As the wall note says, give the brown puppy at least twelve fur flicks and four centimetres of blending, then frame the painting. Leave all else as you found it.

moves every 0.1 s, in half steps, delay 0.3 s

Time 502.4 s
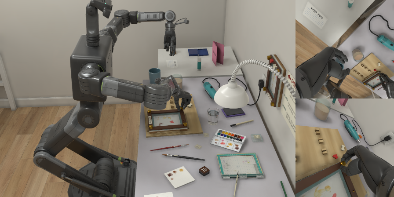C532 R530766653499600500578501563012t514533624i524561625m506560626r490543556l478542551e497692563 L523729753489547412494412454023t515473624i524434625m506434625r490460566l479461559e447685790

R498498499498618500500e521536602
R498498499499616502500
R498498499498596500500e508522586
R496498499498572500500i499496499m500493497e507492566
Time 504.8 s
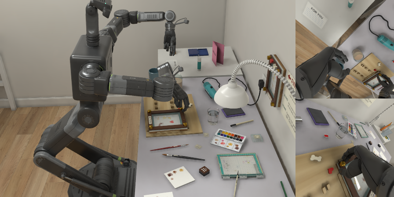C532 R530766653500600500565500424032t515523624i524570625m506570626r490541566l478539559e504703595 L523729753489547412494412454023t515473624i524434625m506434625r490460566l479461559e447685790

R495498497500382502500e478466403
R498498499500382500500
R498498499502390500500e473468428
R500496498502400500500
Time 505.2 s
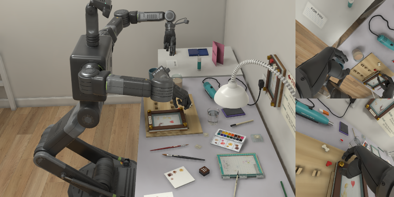C532 R530764652499600500599501489032t515523624i524570625m506570626r490541566l478539560e503694578 L523729753489547412494412454023t515473624i524434625m506434625r490460566l479461559e447685790

R500496498502414500500e490446482
R500498498502434501500
R500498498502448501500e499448513
R500496500502454500500
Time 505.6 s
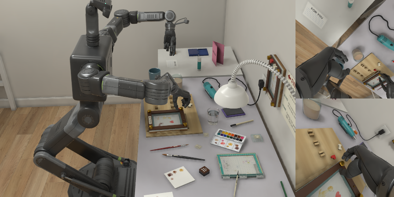C532 R529764652500600499583501556032t515523624i524570625m506570626r490541566l478539560e498687564 L523729753489547412494412454023t515473624i524434625m506434625r490460566l479461559e447685790

R502496500501454498500e500500500
R500500498500452500500e499560480
R499500496500444502500e496596472
R499496496500438500500e494604485
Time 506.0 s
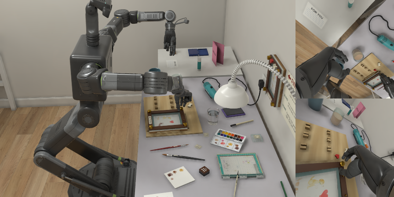C532 R529764652500600499549501587032t515523624i524570625m506570626r490541566l478539560e497677566 L523729753489547412494412454023t515473624i524434625m506434625r490460566l479461559e447684790

R498498499502436500500e499592504
R498500499500426500500
R498500499500408500500
R500496500500394498500
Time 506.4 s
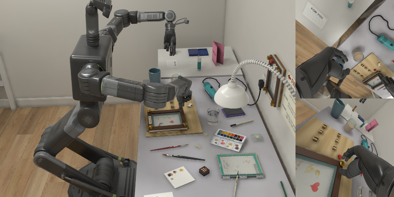C532 R530764652500600499508501600032t515523624i524570625m506570626r490541566l478539560e496693562 L523729753489547412494412454023t515473624i524434625m506434625r490460566l479461559e447685790

R498498500500386500500e531510606
R498498499500382500500
R500498498500380498500e521490625
R500500498500380498500t500505500i500496500m500494499
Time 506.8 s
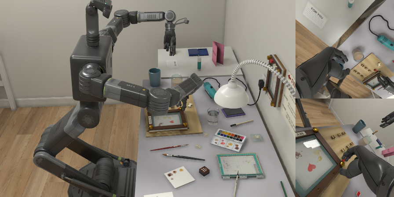C532 R530764652500600500448500586032t515523624i524570625m506570626r490541566l478539560e500704572 L523729753489547412494412454023t515473624i524434625m506434625r490460566l479461559e447685790

R500500498498380499500
R499506496498390499500t500505500i500496500m500494500e499486593
R499506496498416499500t500505500i500496500m500495500
R501506496498446499500t500504500i500496500m500495500
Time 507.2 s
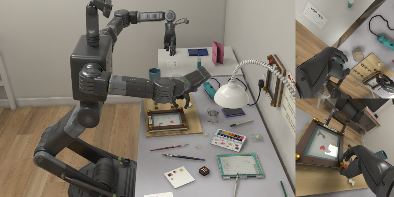C532 R530764653500600501402500519030t515524624i524569625m506569626r490541566l478539560e504703596 L523729753489547412494412454023t515473624i524434625m506434625r490460566l479461559e447685790

R499504496498474499500t500504500i500496500m500495500
R500502498t500499500i500495500m500495500
Ri500495500m500501500
Ri500495500
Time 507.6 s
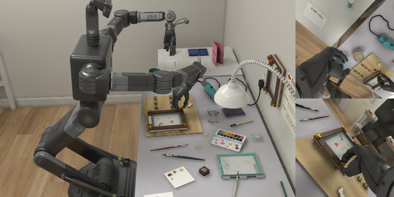C532 R530765652499600501409500458018t515530625i524564625m506561625r490541566l478539560e504701609 L523729753489547412494412454023t515473624i524434625m506434625r490460566l479461559e447685790

Rm500501499
R498500499502508500500t500506499i499498499m500495499
R498500499502526500500t501511497i499497498m500493498r500500497l501500498
R500498498500552500500t501512497i499496498m500493498
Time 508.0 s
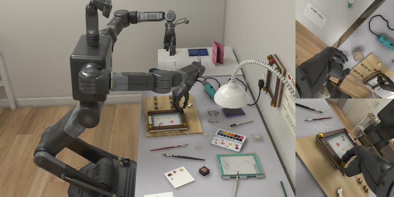C532 R530766652500600500411500455016t515529625i524559626m506561626r490541566l478539560e504701610 L523729753489547412494412454023t515473624i524434625m506434625r490460566l479461559e447685790

R500498498500584500500t501509498r500500497l501500497e503508450
R499498496500604498500m499494498r500500497
R499498496500612498500t501509497m499493497l501500498
R499498496502616500500t501511497i499495499m499492497r500500497l500500498e491512389
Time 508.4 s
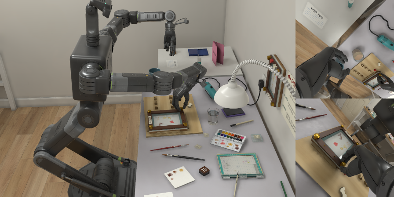C532 R530766652500600500406500467013t515531624i524558625m507560626r490541564l479539558e504702607 L523729753489547412494412454023t515473624i524434625m506434625r490460566l479461559e447685790

R499498496502616500500t501512496i499494498l500500498
R499498496502614500500t501511497r500501497l500500498e476498388
R499498496502616500500m500491496l500501498
R497498497502608500500r500501498l500501498e473474412
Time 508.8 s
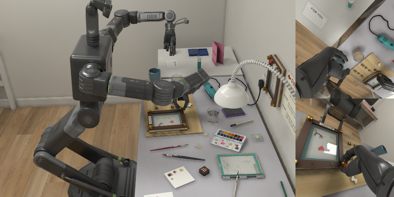C532 R530766652500600499413501549012t515532624i524559625m506560626r490540561l479539555e503705588 L523729753489547412494412454023t515473624i524434625m506434625r490460566l479461559e447685790

R497498497500594500500e482456439
R497498497500580498500r499501498l500501499
R497498497500572498500
R497498497502564500500e498444490
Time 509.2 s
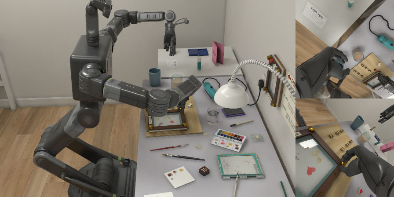C532 R530766652500600499474501597012t515532624i524558625m506560626r490541558l479540553e498703567 L523729753489547412494412454023t515473624i524434625m506434625r490460566l479461559e447685790

R497498495502558500500
R495498495500556500500e501464504
R495500497498558500500
R495500497498566500500
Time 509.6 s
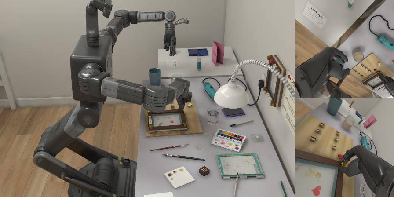C532 R530766652500600500527501596012t515532624i524558625m507560626r490542556l478541552e496692561 L523729753489547412494412454023t515473624i524434625m506434625r490460566l479461559e447685790

R495500497500574498500
R495498497500584498500e510542524
R495498497498598499500
R498500499498610499500e527536574
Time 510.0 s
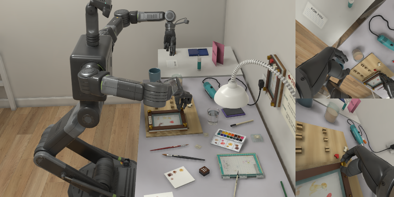C532 R530766652499600500564501577012t515532624i524558625m507561626r490542556l478541552e496690562 L523729753489547412494412454023t515473624i524434625m506434625r490460566l479461559e447684790

R496498499498616499500
R496498499498614499500e523536599
R496498499498614500500
R495498497498604500500e510528590
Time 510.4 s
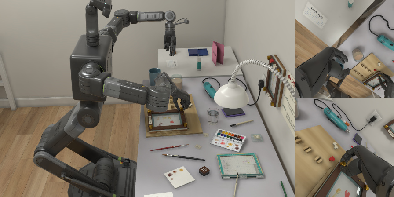C532 R530766652499600500598501518012t515532624i524558625m507560626r490542556l478541552e500699570 L523729753489547412494412454023t515473624i524434625m506434625r490460566l479461559e447685790

R495498497498582500500e509502574
R496498499498554499500t501507498i499497499m499494497r500501500e508480552
R496496499498528500500t500501500i500499500m500499500r500501500e505476530
Rt500499500i500501500m500501500r500499500
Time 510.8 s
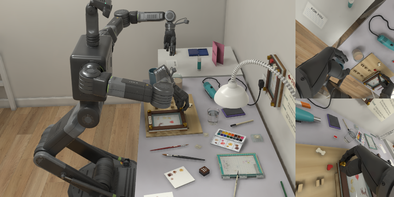C532 R530766653499600501582501442012t515532624i524558625m507560626r490542556l478541552e503706589 L523729753489547412494412454023t515473624i524434625m506434625r490460566l479461559e447685790

R495498497500500500500t500498500i500501500m500502500r500499500
Rt500498500i500502500m500502500
R498498499t500497500i500502500m500502500
Rt500493500i500508500m500507500r500499502l500499502
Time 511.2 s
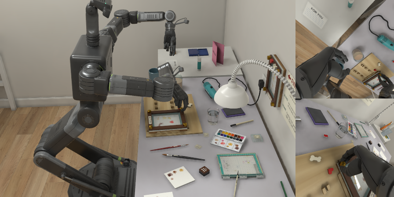C532 R530766653499600500565501424014t515531624i525560625m506562626r490542556l478541552e504703595 L523729753489547412494412454023t515473624i524434625m506434625r490460566l479461559e447685790

Ri499510499m500507499r500499504
Rl501499505
Ri499503500r500500506l501500504
Rl500500502
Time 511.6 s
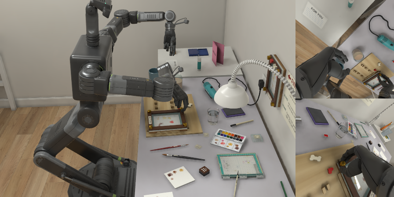C532 R529766653500600500565500424022t515527624i525564626m506565626r490541557l478541552e504703595 L523729753489547412494412454023t515473624i524434625m506434625r490460566l479461559e447685790

Rr500500504l500500502
Ri500499500
Rr500500502
Rl500500501
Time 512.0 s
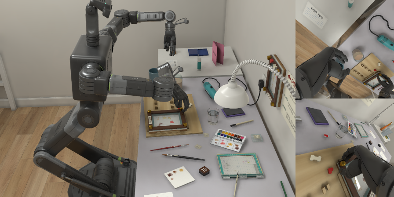C532 R530766653500600500565500424033t515523624i524571625m506570625r490540563l478540557e504703595 L523729753489547412494412454023t515473624i524434625m506434625r490460566l479461559e447685790

R499494496500482500500e502484491
R499486496500438500500
R499484494500400500500l501499501e497452425
R497488495500384500500e489454408
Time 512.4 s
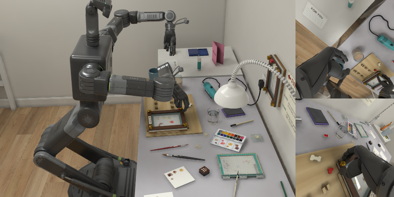C532 R530766653500600500565500424032t515523624i524571625m506570625r490540566l478540558e504703595 L523729753489547412494412454023t515473624i524434625m506434625r490460566l479461559e447685790

R497494497500382500500e482462404
R498498499502382500500
R498498499502384501500e472468416
R497498497502392500500
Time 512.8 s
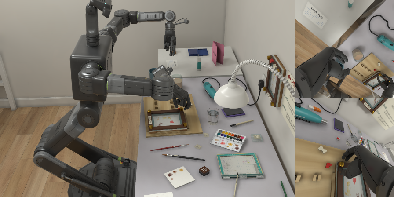C532 R530764652500600499597500474032t515523624i524571625m506570625r490540566l479539559e503694582 L523729753489547412494412454023t515473624i524434625m506434625r490460566l479461559e447685790

R500498498502402500500
R500498498502422501500e491452490
R500496500502442501500e499440513
R500496500502452500500
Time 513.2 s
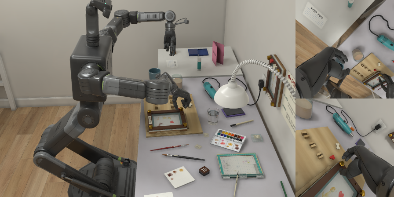C532 R529764652500600499585501553032t515523624i524570625m506570625r490540566l479539560e498688565 L523729753489547412494412454023t515473624i524434625m506434625r490460566l479461559e447685790

R501498498500456500500
R501498496500456500500e502512500
R500496500500452500500e499564476
R498500499502444500500e495602468
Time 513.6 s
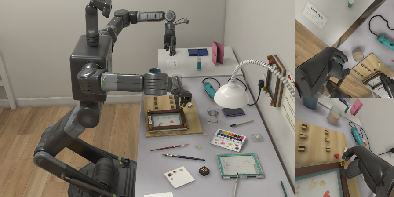C532 R529764652500600499551501586032t515523624i524571625m506570625r490540566l479539560e497677565 L523729753489547412494412454023t515473624i524434625m506434625r490460566l479461559e447684790

R497498497502438500500e497606486
R497498497500436500500e499590504
R498498499500424500500
R500498500500406500500
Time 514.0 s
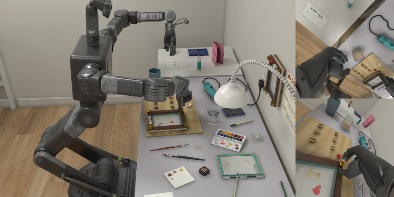C532 R530764652500600499518501598032t515523624i524570625m506570625r490540566l479539560e497687563 L523729753489547412494412454023t515473624i524434625m506434625r490460566l479461559e447685790

R500498498500392500500e528522588
R500498498500384498500
R500498498501382498500
R498500499500382500500e520492623
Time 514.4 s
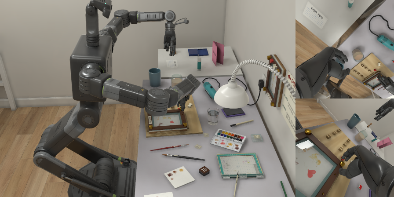C532 R530764652500600499465500594032t515523624i524570625m506570625r490540566l479539560e499702568 L523729753489547412494412454023t515473624i524434625m506434625r490460566l479461559e447685790

R498500499498380499500t500505500i500495500m500495500
R500500498498380499500
R500504498498396499500i500495500m500495500e498486589
R501506498498418499500t500504500i500495500m500495500
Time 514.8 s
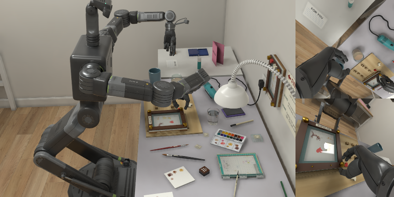C532 R530764652500600501407499537032t515523624i524570625m506570625r490540566l479539560e504703590 L523729753489547412494412454023t515473624i524434625m506434625r490460566l479461559e447685790

R501506496497450497500t500504500i500495500m500495500
R499506496500476498500t500504500i500495500m500495500
R499502496500494498500t500499500i500495500m500495500
Ri500495500m500500501
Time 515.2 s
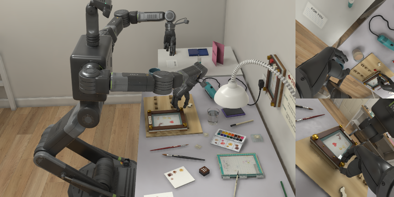C532 R530765652499600501406500465021t515528624i524564625m506564625r490540566l479539560e504701608 L523729753489547412494412454023t515473624i524434625m506434625r490460566l479461559e447685790

Ri500495500m500501500
Rt500504499i499499499m500498499
R500500498500510500500t501509498i499497498m500495498r500500498l500500498
R500500498500528500500r500500497
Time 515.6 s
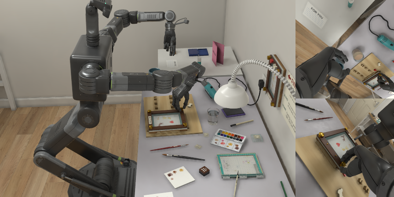C532 R530766652500600500411500455015t515529624i524559626m506560626r490540566l479539560e504701609 L523729753489547412494412454023t515473624i524434625m506434625r490460566l479461559e447685790

R500498498500556500500t501508498i499496498m500495498r500500497l501500497
R498498499500586500500i499496499m499494498r500500497e502510446
R497498497500606498500t501509498i499495499r500500497l501501497
R499498496500612500500t501510497i499494498m499493497r500500497e497508400
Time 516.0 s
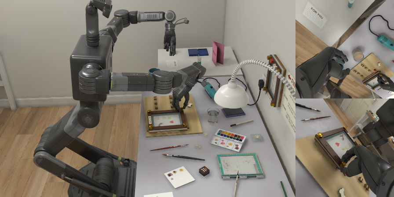C532 R530766652500600500407500463013t515531624i524558625m507560626r490540565l479539558e504702608 L523729753489547412494412454023t515473624i524434625m506434625r490460566l479461559e447685790

R499498496502614500500t501511497m500492497r500500497l500500498
R500498498502614500500t502511497r500500497l500500498
R500498498502614500500l500500498e474498389
R499498496502616500500r500501498l500501498
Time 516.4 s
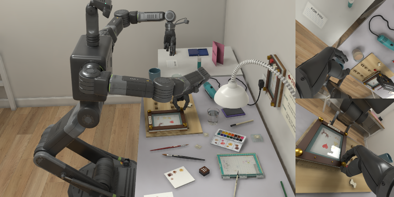C532 R530766652500600499405501531012t514532624i524557625m506560626r490540561l479540555e504704593 L523729753489547412494412454023t515473624i524434625m506434625r490460566l479461559e447685790

R497498497502608500500e472470414
R497498497501590498500
R499498496500578498500m500491496r499501499l500501499e490446465
R499498496500570500500
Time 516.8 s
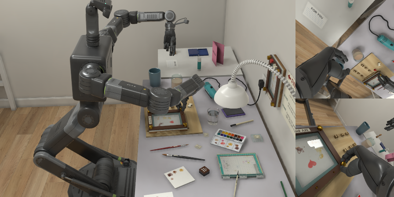C532 R530766652500600499458501591012t515532624i524558625m506560626r490540558l479540552e499703570 L523729753489547412494412454023t515473624i524434625m506434625r490460566l479461559e447685790

R499498496500562500500
R497498495500558498500m499490495r500501499e504442507
R497498495500554498500
R497500495500556500500
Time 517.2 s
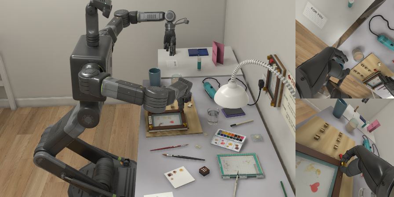C532 R530766652500600499511501599012t515533624i524558625m507561626r490541557l478541551e496694561 L523729753489547412494412454023t515473624i524434625m506434625r490460566l479461559e447685790

R499500494498566500500
R499500494498576499500t504509498i499496499m498488495r500501500
R501500494498586499500t502510497i499496499m498488496e510540524
R501498494498600499500
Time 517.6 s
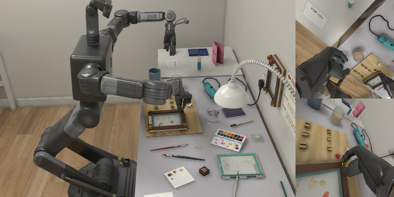C532 R529766652499600500554500584012t513533624i524557625m508564627r490542556l478541551e496687562 L523729753489547412494412454023t515473624i524434625m506434625r490460566l479461559e447685790

R501498496498610499500i498493497m500490496e527532572
R499498496498616499500
R499498494498616499500
R498498492496616499500e515538599
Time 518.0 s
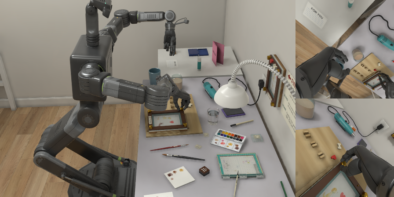C532 R529766652499600501588501548011t516534623i524558625m506563627r490543556l478541551e498696566 L523729753489547412494412454023t515473624i524434625m506434625r490460566l479461559e447684790

R496498493496606501500t499510497i499495498m499491496e511526592
R494498493496584501500e509502576
R492498494496556501500t501507498i500500501m499493497e508486552
R492498494496526501500t501500500i500503501m499498499e502486528
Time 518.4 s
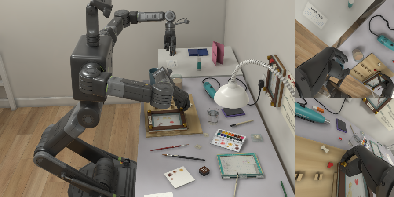C532 R530766653499600502595501468011t515533624i524556624m507563627r490543556l478541551e503704584 L523729753489547412494412454023t515473624i524434625m506434625r490460566l479461559e447685790

Rt500497501i500504501m500499500
Rt500496500i500504500m499500499
Rt500496500i501503500m499501499
Rt500496500i501503500m499501499
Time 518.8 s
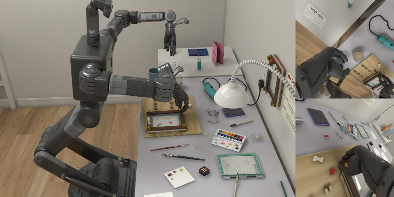C532 R530766653500600501566500425010t515535623i523554624m509566627r490543556l478541551e504703594 L523729753489547412494412454023t515473624i524434625m506434625r490460566l479461559e447685790

Rt500492501i501510501m499505499r500499502l500499501
Ri500511501m498504498r500497504l500499503
Ri500509501r500497504l500500505
Rm498500498r500499506l500500504
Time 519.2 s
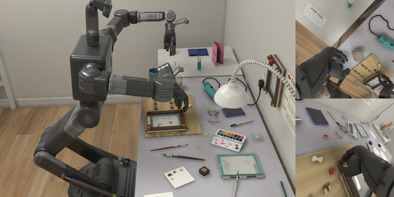C532 R530766652500600500565500424019t515530624i524558624m509569627r490543556l478541551e504703594 L523729753489547412494412454023t515473624i524434625m506434625r490460566l479461559e447685790

Rm498498498l500499502
Ri500501500m499498500r500501503l500500502
Rm500498501r500500502
Rm501499501r500500502l501500502
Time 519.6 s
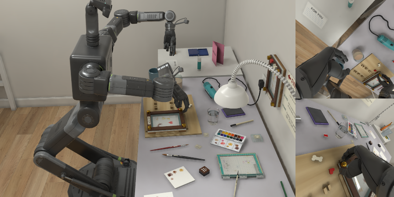C532 R530766652500600500565500424033t515524624i524569625m507573625r490540561l478541555e504703595 L523729753489547412494412454023t515473624i524434625m506434625r490460566l479461559e447685790

hold
R497494497500484500500l501499502
R494486491502442500500
R493484489502406500500e498454418
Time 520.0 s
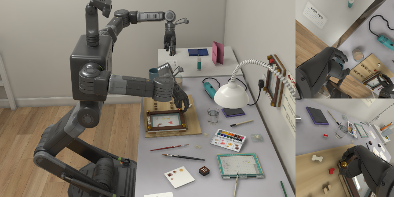C532 R530766652500600500565500424032t515523624i524570625m506571625r490540565l478540557e504703595 L523729753489547412494412454023t515473624i524434625m506434625r490460566l479461559e447685790

R493488489500388500500e491452408
R495494495500388500500e482464412
R498498499500388500500e475468409
R498498499502386500500
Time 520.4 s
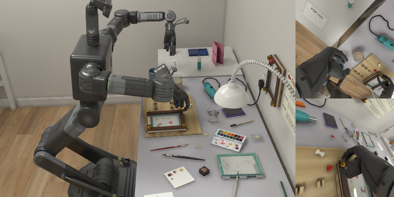C532 R529765651500600500588500453032t515523624i524570625m506571625r490540566l479540559e504698586 L523729753489547412494412454023t515473624i524434625m506434625r490460566l479461559e447685790

R498498499502388501500e472466431
R498498499502398501500
R501496498502422500500e491450486
R501498498502444500500e499446506
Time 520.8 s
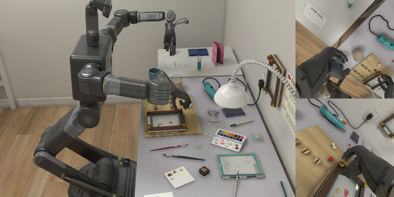C532 R529764651500600499598501522032t515523624i524570625m506571625r490540566l479540559e499691568 L523729753489547412494412454023t515473624i524434625m506434625r490460566l479461559e447685790

R500498500502456500500
R500498498500458500500
R501496498500458500500e500480508
R501496498500456500500e501526494
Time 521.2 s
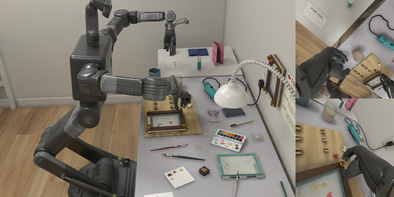C532 R528764651500600499561501580032t515523624i524570625m506571625r490540566l479540559e497681563 L523729753489547412494412454023t515473624i524434625m506434625r490460566l479461559e447685790

R500498498502454500500e499570478
R497502497502450500500e497586476
R500498498500450500500e497580488
R498496499500444500500e499580502
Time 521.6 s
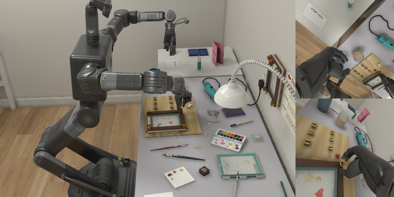C532 R529764651500600499538501593032t515523624i524570625m506571625r490540566l479540559e497678564 L523729753489547412494412454023t515473624i524434625m506434625r490460566l479461559e447684790

R498498499500424500500e509580531
R498498499500402500500
R498500499500388500500
R500498498500386500500e532510601
